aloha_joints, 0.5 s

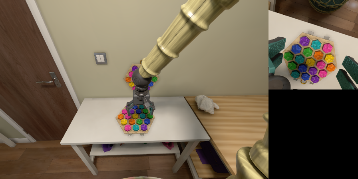R joints 161 11 17 134 -29 -33 49, 513 -142 208, 1 0 -100, 19 98 0, 112. Torso joints 597. Base. Head -13 36. Camera 135 -20 660, 79 -18 -59, -22 -97 0
[2.818, 0.185, 0.303, 2.343, -0.505, -0.584, 0.862, 1.00, 0.597, 0.000, 0.000, 0.000, -0.227, 0.634]

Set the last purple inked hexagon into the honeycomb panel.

done
